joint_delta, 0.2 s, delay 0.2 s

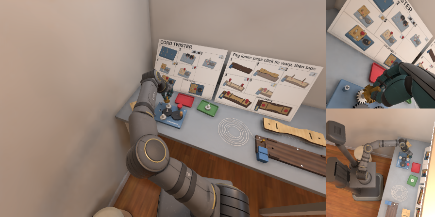R joints 99 -61 99 81 33 60 49, 529 216 102, -1 0 -100, 79 -61 0, 6, tips 13 31 104, 20 49 105, 6 49 104. Torso joints 469. Base. Head 7 50. Camera 16 170 617, 64 8 -76, 13 -99 0

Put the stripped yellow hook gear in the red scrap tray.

R656531558474528413347494t501509498i499496498m500496498 B500500500
